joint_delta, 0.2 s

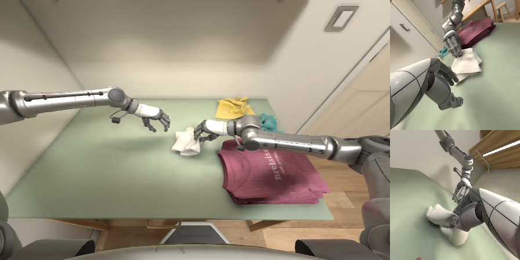R joints 46 57 -69 125 69 -14 -8, 520 -18 818, 11 52 -84, 18 82 54, 0, tips 18 47 133, 19 63 136, 6 59 135, -11 54 131. L joints 68 69 -77 113 118 -37 -47, 572 172 828, 1 -17 -99, -8 98 -17, 40, tips 14 -23 134, 25 -79 135, 6 -79 135, -11 -79 132. Torso joints 631. Base. Head 0 49. Camera 133 0 1327, 66 0 -75, 0 -100 0

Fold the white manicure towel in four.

R498499498497500502497500t503530484i502478491m500491495r500501500 L450493555510441487551498t500499500i500499500m500501500r500503499 T503 B500500500 E499500
